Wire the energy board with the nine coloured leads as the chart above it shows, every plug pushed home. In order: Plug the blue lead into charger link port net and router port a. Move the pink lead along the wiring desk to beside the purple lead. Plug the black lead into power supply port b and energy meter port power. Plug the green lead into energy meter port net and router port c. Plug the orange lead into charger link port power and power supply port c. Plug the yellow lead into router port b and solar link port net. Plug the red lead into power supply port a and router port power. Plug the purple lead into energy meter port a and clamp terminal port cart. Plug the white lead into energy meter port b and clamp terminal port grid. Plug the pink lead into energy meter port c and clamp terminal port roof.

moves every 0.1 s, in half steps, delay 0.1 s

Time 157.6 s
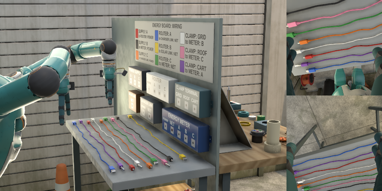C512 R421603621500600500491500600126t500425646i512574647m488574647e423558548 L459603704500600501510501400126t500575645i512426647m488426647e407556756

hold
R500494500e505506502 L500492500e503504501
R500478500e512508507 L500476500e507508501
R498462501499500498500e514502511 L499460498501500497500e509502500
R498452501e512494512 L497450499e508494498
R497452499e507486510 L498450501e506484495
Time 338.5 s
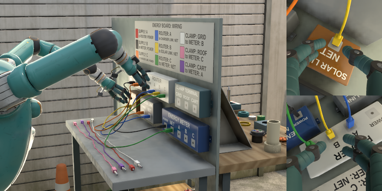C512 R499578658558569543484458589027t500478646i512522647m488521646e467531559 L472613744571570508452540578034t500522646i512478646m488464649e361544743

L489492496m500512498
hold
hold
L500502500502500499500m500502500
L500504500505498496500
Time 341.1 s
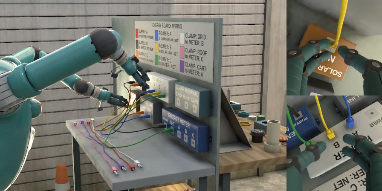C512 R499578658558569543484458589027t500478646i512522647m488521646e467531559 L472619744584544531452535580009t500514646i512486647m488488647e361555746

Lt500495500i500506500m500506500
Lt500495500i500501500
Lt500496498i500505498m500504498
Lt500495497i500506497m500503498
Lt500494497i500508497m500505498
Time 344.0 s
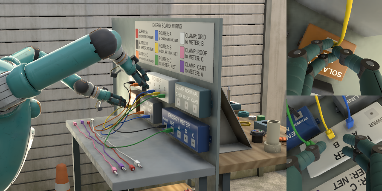C512 R499578658558569543484458589027t500478646i512522647m488521646e467531559 L472619744584545531451535580000t500505644i512490648m488501644e361555746

L513498509
L520498510t500477485i500524487m500515491
L523500511
L525498510t500475484i500526486m500516490
hold
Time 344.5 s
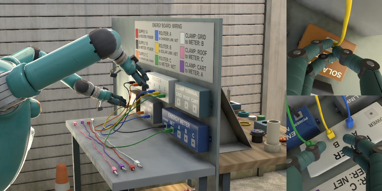C512 R499577658559569543484458589027t500478646i512522647m488521646e467531559 L472619745584545531452535580000t500505644i512490648m488501644e362555746

L525498510
Lt500474483i500528486m500517490
hold
Lt500472482i500529485m500518489
L518496509
L511494510t500471480i500530483m500519488
L511494510
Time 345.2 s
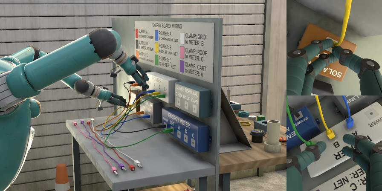C512 R499578658558569543484458589027t500478646i512522647m488521646e467531559 L472619745584545531452536580000t500505644i512490648m488502644e362555746

L517494512t500470479i500531482m500519487
L519496507
L520496506t500471478i500532481m500520486
L521500503
L520502504t500470478i500534480m500521486
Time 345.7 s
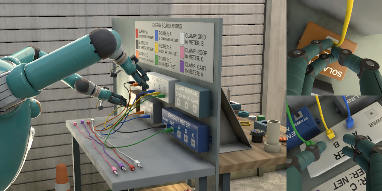C512 R499577658558569543484458589027t500478646i512522647m488521646e467531559 L473619745584545531451536580000t500503643i512490648m488503643e362555746

L518504505501500497500
L517506507
L516504510
L515502513
L515500513
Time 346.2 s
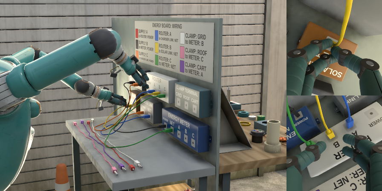C512 R499577658559569543484458589027t500478646i512522647m488521646e467531559 L473619745584544530452536580000t500503642i512489648m488505642e362556746

L516498510
hold
L517500507
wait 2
L514502511
L513504514
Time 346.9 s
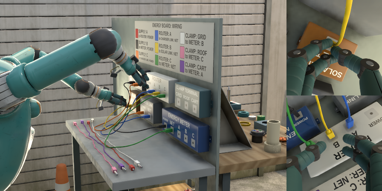C512 R499577658558569543484458589027t500478646i512522647m488521646e467531559 L473619745584545530452536580000t500503642i512489648m488506642e362556746

L516502515
L519502513
hold
L520502515
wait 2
L511502508t500474482i500531482m500514490
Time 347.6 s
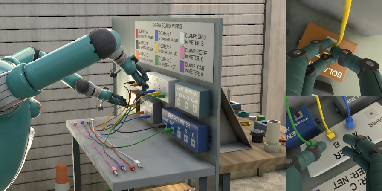C512 R499577657559569543484458589027t500478646i512522647m488521646e467531559 L473619745584545530452536580000t500502642i512489648m488506642e362556746

L504500503t500491494i500515491m500498498
L503500501t500512502i500496497m500480504
L502500499t500520503i500489498m500475504
L499498498t500523504i500488499m500478504
L498500496t500513503i500491501
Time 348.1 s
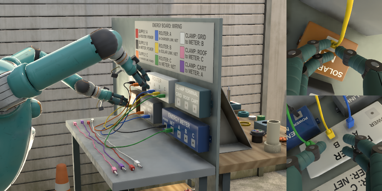C512 R499578658558569543484458589027t500478646i512522647m488521646e467531559 L473619745584544531452536580012t500515644i512484646m488487645e362556746

L498500496t500504501
L497500495
L496498495i500501500
L494498496i500501500
L492494497
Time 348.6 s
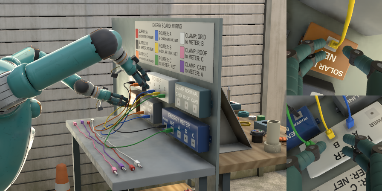C512 R499578658558569543484458589027t500478646i512522647m488521646e467531559 L472619744584544531452536580027t500523646i512478646m488479646e361556746

L487486495
L480474492
L475464490
L473460491
L476464491
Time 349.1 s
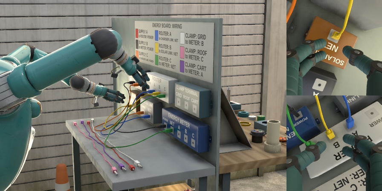C512 R499578658558569543484458589027t500478646i512522647m488521646e467531559 L467612742584544531452536580027t500523646i512479646m488479646e356553746

L486480493
hold
hold
hold
R488500494500506500500t500502500i500497500m500498500 L495496498498494501500t500499500
R476500487498514501500t500506498i500496499m500496499e491482509 L487490495496488502500t500493498i500504499m500504499
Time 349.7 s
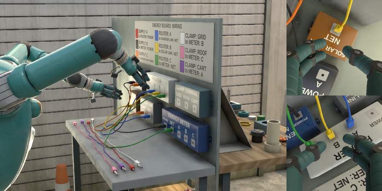C512 R499578658558569543484458589027t500478646i512522647m488521646e467531559 L465608741584544531452536580027t500523646i512479646m488479646e351551745

R458498478498524501500t500502500i500498500m500499500 L478480491495480503500t500498500i500502500m500502500
R445498469497530504500i500499500 L472474487493472503500t500492497i500506498m500506498
R439502465497534504500 L468472484492468506500t500501501i500500501m500500501
R443502463497536504500 L468470484492466506500t500502501i500499501
R457506456497538504500e483476524 L466470485492466506500m500498501
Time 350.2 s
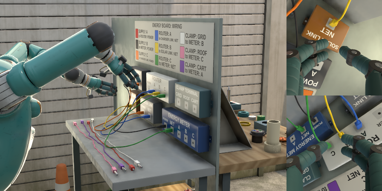C512 R487578651565571527506459591022t500480646i512519646m488519646e464525563 L458603738575548545435538566017t500517644i512483646m488483645e352548745

R473510449495538504500 L466470485492466506500e528480493
R489516441495536503500 L465474483491466504500e530478493
R499518434496536502500 L465478483491466504500e531486494
R505520431497538504500 L464492484490466507500
R506518433497538504500 L460500486490466507500
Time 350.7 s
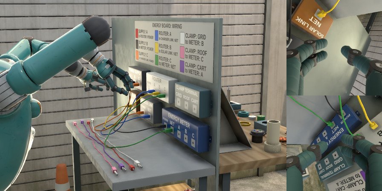C512 R481581635569573501538462584022t500480646i512519646m488519646e461521565 L448595734555556562416539538022t500520646i512481647m488481646e359544744

R507522435495536504500 L460506486492466506500
R507524435495536504500 L460508486492466506500
R507530437497536504500 L460510486492466506500
R508536443496536502500e506510495 L463514487492466506500
R509542445496538502500e498496501 L470524488492464506500
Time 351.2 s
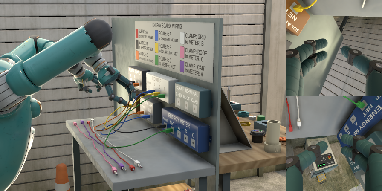C512 R483587616562575476567466567022t500480646i512519646m488519646e463524560 L436597731529565570407536506022t500520646i512481647m488481646e368543742

R512542446497538504500e499498498 L477532489491464504500
R512544446497536504500 L482538491491466504500e536504492
R511544444497536504500 L485544492492466506500e538496486
R510544442497536504500 L485546492492468506500e535494485
R510544442497536504500 L483550493493472503500e527504492
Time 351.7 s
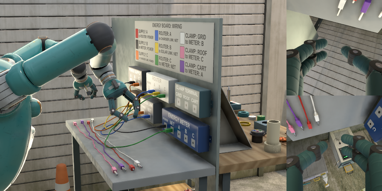C512 R485599600547575454587470540022t500480646i512519646m488519646e465527559 L429606728502571570409531472022t500520646i512481647m488481646e378544739

R512542446496536502500 L478562491495480503500e521516499
R510544447496532502500 L473574486496488502500
R504552454496524502500 L488568479
R498556463498516501500 L510552475
R492560469500508500500 L531530472
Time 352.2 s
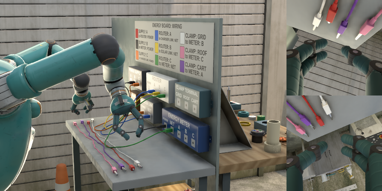C512 R487612585529574439596473513022t500480646i512519646m488519646e469535554 L423624724489574566414527456022t500520646i512481647m488481646e386549738

R488558475e508524494 L541510469e549500472
R490546483e504516500 L533496476e538486473
R493532490 L522492485e524484480
R496516495 L508496494e509490491
hold
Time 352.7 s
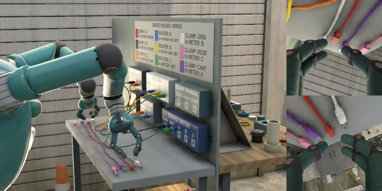C512 R484626578527574438596473509022t500480646i512519646m488519646e471541553 L431627717489574566414527456022t500520646i512481647m488481646e397550732

L500500500
hold
R500502500t500502500i500497500m500497500 Lt500495500i500505500m500504500
R502506495500502500500t500507498i500495499m500496499 L498506496500498500500m500505500
R503514488t500502500i500498500m500498500 L495510494498496501500t500494500i500506500
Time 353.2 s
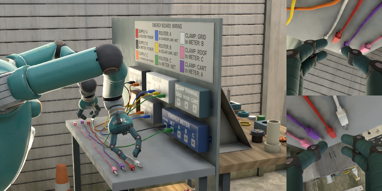C512 R484626578527574438596473509022t500480646i512519646m488519646e471542553 L432627717490574566414527456021t500519646i512482647m488481646e397549731

R505520482500502500500t500509497i500494498m500494498 L497512493t500495500i500506500m500505500
R505524482500502500500t500498501i500500501m500500501 L499514494t500496500m500505500
R505524487i500501501 L498514496t500491496i500507497m500507497
R504522494 L499514498t500499500i500501500m500502500
R501516497 L500516500
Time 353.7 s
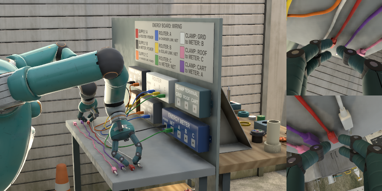C512 R485632574525574438596473507014t500485645i512515646m488516646e472545550 L431630715488575565415526455004t500511645i512490646m488489646e399551731

R500510500 L501516502t500508502i500493501m500494502
R500510500t500497501 L503510501t500508500i500493500m500493500
L506504499t500506500i500494500m500494500
L507500501
Rt500495502 L506498504
